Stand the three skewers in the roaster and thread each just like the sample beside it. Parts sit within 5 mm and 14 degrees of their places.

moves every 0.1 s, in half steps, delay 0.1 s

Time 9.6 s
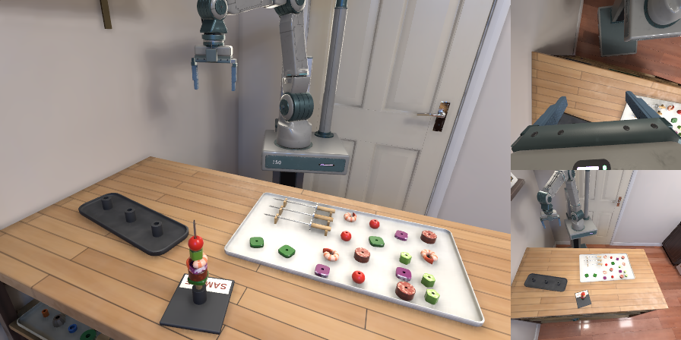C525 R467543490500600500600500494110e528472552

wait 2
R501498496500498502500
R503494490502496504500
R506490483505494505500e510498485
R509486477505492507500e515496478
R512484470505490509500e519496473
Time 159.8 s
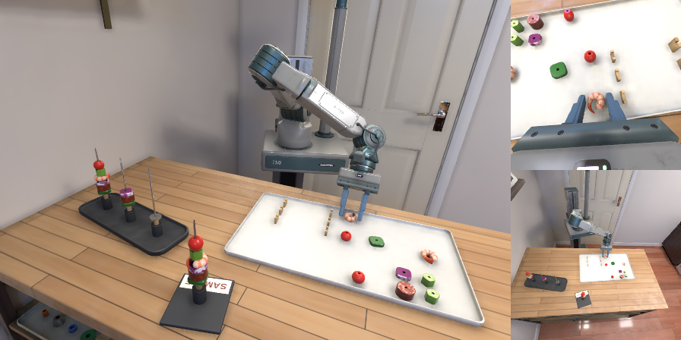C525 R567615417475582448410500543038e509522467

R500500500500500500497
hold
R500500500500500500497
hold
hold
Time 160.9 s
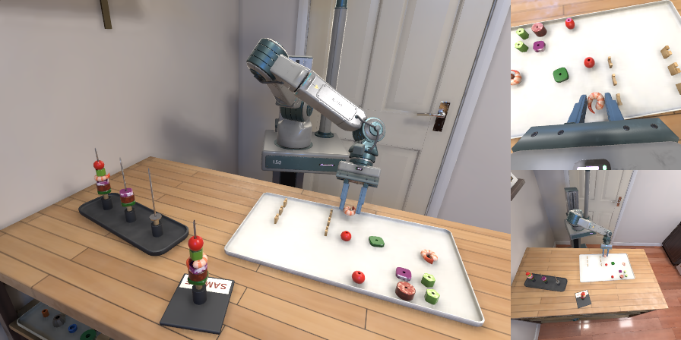C525 R565608417475582448410500543033e507518470

R419428498500504500500e443452574
R401440498500508500500e439460578
R393452497500512500500e443470574
R387464498500516500500e448478569
R387470496500518500500e453484564
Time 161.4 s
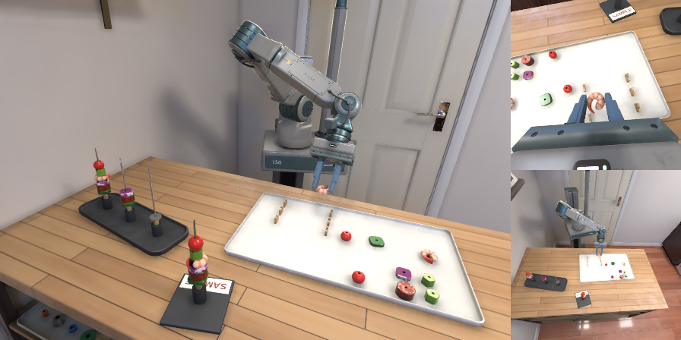C525 R540591416471582450413500550033e491506491

R385472498500518500500e457488562
R385474498500518500500e461492559
R385474498500518500500e465492557
R385474498500518500500e468496552
R385474498500518500500e472498550
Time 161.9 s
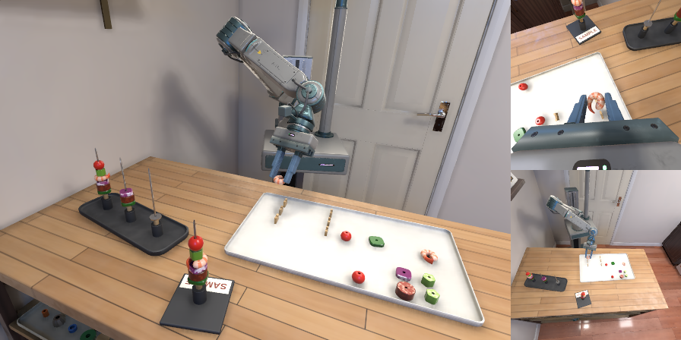C525 R513585416465582455421500562033e482504503

R385476498500518500500e475502545
R385476498500518502500e477504539
R385474498500518502500e478504535
R385474500500518500500e480506531
R385474500500516500500e481508527
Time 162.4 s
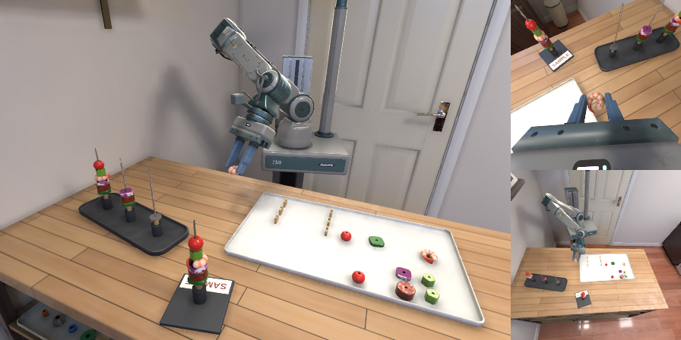C525 R484579415458582461432500573033e475505514

R387476500500516500500e482510520
R387474498500518502500e483512512
R385474498498518502500e485516508
R387474498498518500500e486516504
R385476500500518500500e486520498
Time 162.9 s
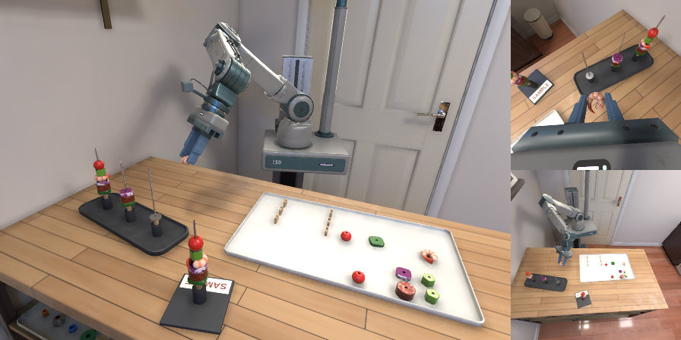C525 R455572414453582468443500582033e471508518

R387474500500518502500e485522492
R395476499500514502500
R409478499500510500500
R435484498
R459490497
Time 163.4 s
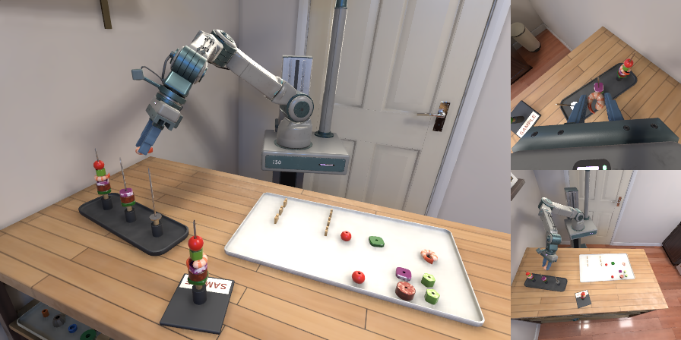C525 R429567413450582474454500589033e467513517

R482496500
R494498501
hold
R500500500
R498500500
R489500495
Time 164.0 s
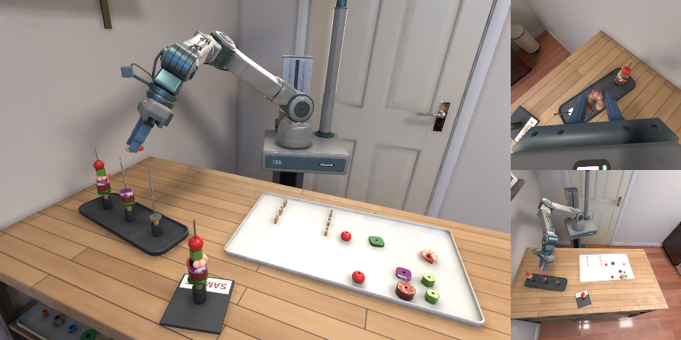C525 R425566413449582474454500589033e467514516

R478502489
R470502484e492524481
R468502484
R476504487
R487508492
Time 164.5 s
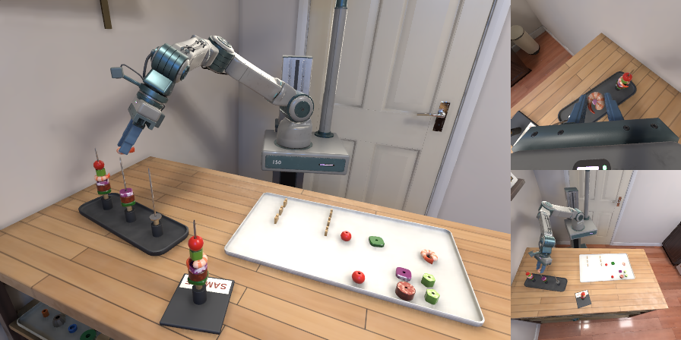C525 R420566410450582474454500589033e466518512

R496510497
R498514500
R500524500
R500534500
R500546500
